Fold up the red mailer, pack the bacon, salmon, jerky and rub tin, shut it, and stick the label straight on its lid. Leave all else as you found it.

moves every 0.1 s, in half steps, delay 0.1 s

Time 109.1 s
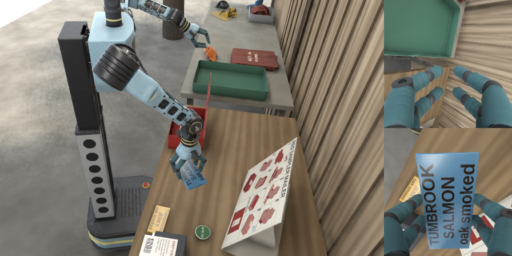C538 R506698440500600500590500544069t518458631i519543631m481543631r481458631e455589424 L532660645580560504559420509014t519516631i519485631m481485631r481515631e417612667

hold
hold
hold
hold
hold
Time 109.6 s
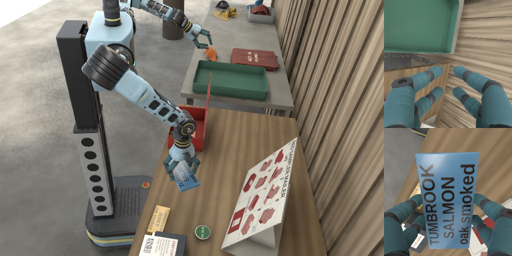C538 R502698439500600500591500542069t518458631i519543631m481543631r481458631e450589424 L534660642580560501560420507014t519516631i519485631m481485631r481515631e419612668

R498522545500516500500
R501546590500532500500
R501554629500544500500
R499542643500546500500
R495524645501542498500
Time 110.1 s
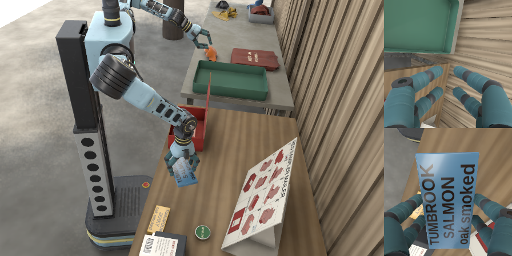C538 R502704451499600499596501528069t518458631i519543631m481543631r481458631e456597421 L533660643580560501559420507014t519516631i519485631m481485631r481515631e419612668

R494508636501540498500e482736480
R493496634501536496500e480764518
R495488642501532496500e506754562
R496482655501526498500
R498480659500520500500e571666619
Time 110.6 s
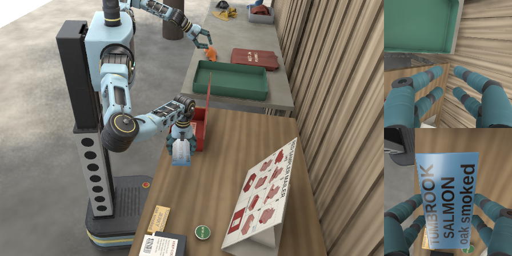C538 R501707480500600500600500500069t518458631i519543631m481543631r481458631e456643420 L533660642580560501559420507014t519516631i519485631m481485631r481515631e419611668

R499480660500514500500e594608621
R501484658501510498500e612556613
R502492656e621518610
R505502652e621492610
R513518647e606484614
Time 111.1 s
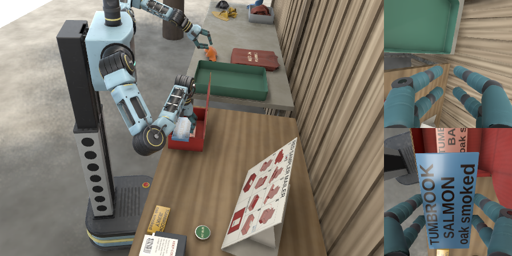C538 R502704514500600499599500488069t518458631i519543631m481543631r481458631e475667445 L534660643580560501560420507014t519516631i519485631m481485631r481515631e419612668

R521532643502496501500e577494621
R527550637e549506623
R531564628503494499500
R525582595
R514596551
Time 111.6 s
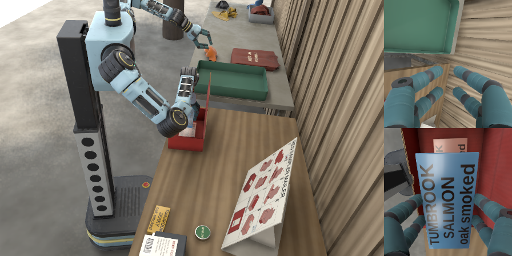C538 R507712545500600498599500490069t518458631i519543631m481543631r481458631e492667471 L534660643580560501560420508014t519516631i519485631m481485631r481515631e419611668

R504608515
R501610498504500501500
R499598494
R499580494t500509500i500485500m500483499r500516499
R498552496t500504500i500493500m500492500r500507500
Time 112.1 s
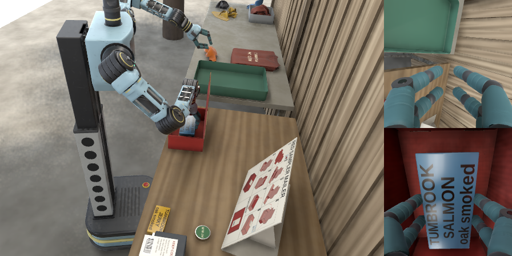C538 R510733551500600499600500491069t518458631i519543631m481543631r481458631e489671479 L534660643580560501559420507014t519516631i519485631m481485631r481515631e419611668

R498526496t500499500i500501500m500501500r500499500
Rt500497500i500503500m500503500r500497500
Rt500496500i500504500m500504500r500496500
Rt500493500i500507500m500507500r500493500
Rt500495500i500505500m500505500
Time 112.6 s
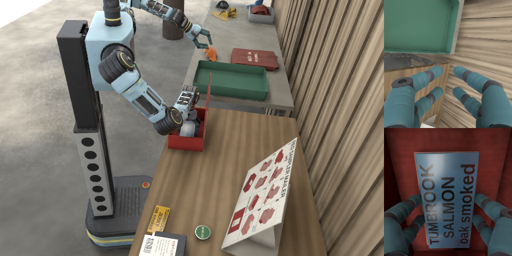C538 R510739551500600500600500491075t518455631i519546631m481546631r481455631e487673479 L534660643580560501559420507014t519516631i519485631m481485631r481515631e419611668

Rm500503500r500496500
Ri500501500
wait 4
R499500497
hold
hold
R498498496
hold
hold
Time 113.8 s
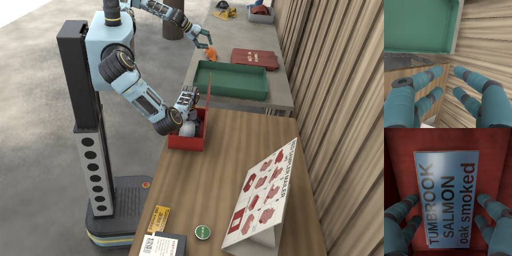C538 R510739551500600500600500491084t518450631i519550631m481551631r481450631e487673479 L534660643580560501559420507014t519516631i519485631m481485631r481515631e419611668

hold
R498470499
R498440499
R498418499
R499412497
R499410497
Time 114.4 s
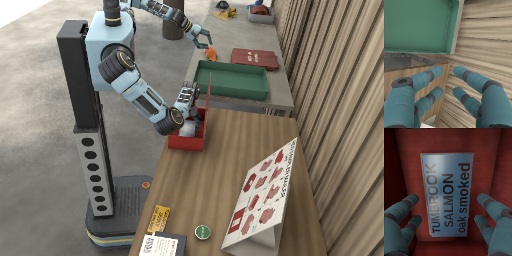C538 R510732551500600500600500491085t518450631i519550631m481551631r481450631e488672477 L534660643580560501559420507014t519516631i519485631m481485631r481515631e419611668

R498414499500496500500t500505500i500495500m500495500r500504500
R494426498499476502500
R491442496499454502500t500501500i500499500m500499500r500500499
R488456489499436502500t500504500i500494500m500494500r500506500
R488464479500430500500t501500500i500499500m500499500r500501500
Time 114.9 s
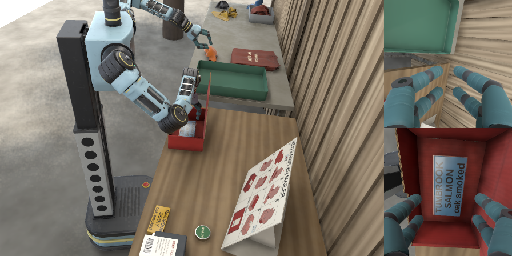C538 R509715551500600500600500502077t518454631i519547631m481547631r481452631e492668477 L534660643580560501559420507014t519516631i519485631m481485631r481515631e419611668

R486472464500428500500t500505500i500493500m500493500r500507501
R485478448500428500500t500499500i500501500m500501500r500499500
R484486424500430500500m500501500r500499500
R482494403500432500500t500498500
R480504377499440502500
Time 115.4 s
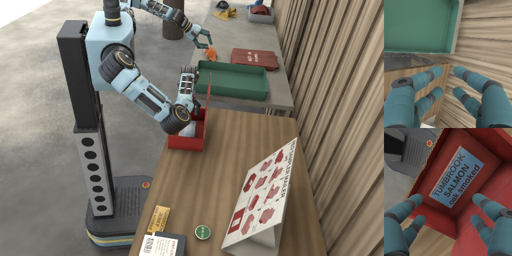C538 R506709543501600500585499553073t519455631i519544631m481544631r481455631e494663467 L534660643580560501559420507014t519516631i519485631m481485631r481515631e419611668

R478510359499450502500e457456368
R478516349499466502500e440446362
R477520346
R477524346497496501500
R476524345497508501500
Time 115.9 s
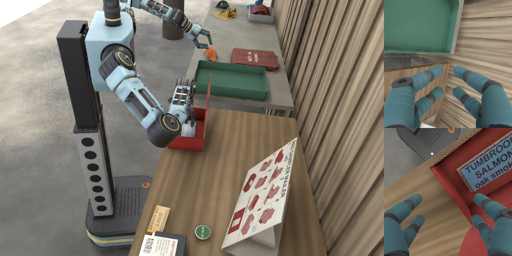C538 R502711514500600501563499578075t519454631i519545631m481545631r481454631e484653440 L534660643580560501559420507014t519516631i519485631m481485631r481515631e419611668

R476524345497520501500
R476522345500528500500
R474522347500538500500
R474518347500544500500
R473516345497552501500
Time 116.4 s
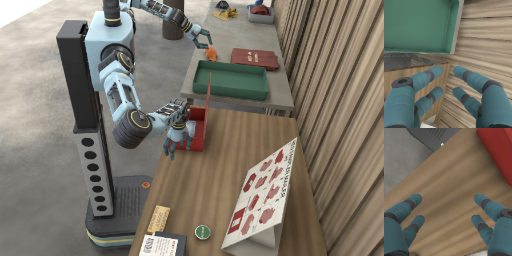C538 R498716485500600501571499571075t519454631i519546631m481545631r481454631e462634419 L534660643580560501559420507014t519516631i519485631m481485631r481515631e419611668

R472514347497558501500
R468512349497564501500
R467508351500568500500e440424502
R466504355500572500500e445436506
R466500363500572500500e451448508
